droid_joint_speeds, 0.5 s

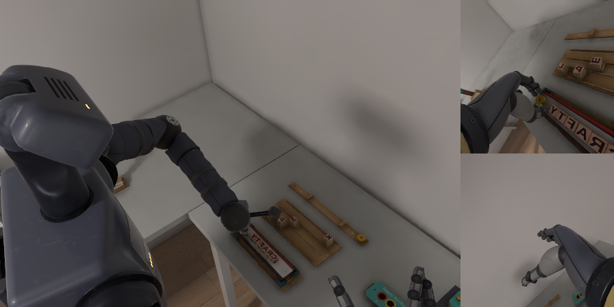R joints -22 35 38 142 -100 32 -117, 418 -277 1305, 50 87 3, 85 -50 20, 96, tips 15 -12 123, 21 106 124, 4 106 125, -13 107 122, -28 104 102. L joints 52 38 -98 109 29 -107 149, 407 229 867, 2 5 -100, -36 -93 -5, 30, tips 15 -24 124, 24 -70 125, 7 -70 125, -10 -40 66, -22 -39 60. Torso joints 831. Camera 145 -516 1878, 24 70 -67, 90 -42 -12

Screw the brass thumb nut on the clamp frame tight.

[0.00, 0.00, 0.00, 0.00, 0.00, 0.00, 0.00, 0.00, 0.000, 0.000, 0.000, 0.000, 0.000, 0.000, 0.000, 0.000, 0.000, 0.000, 0.000, 0.000, 0.000, 0.000, 0.000, -0.01, -0.02, 0.02, -0.03, 0.03, -0.02, 0.03, 0.73, 0.000, -0.006, 0.000, 0.000, 0.008, 0.000, 0.000, 0.010, 0.000, 0.000, 0.000, 0.000, 0.000, 0.000, 0.000, 0.000]
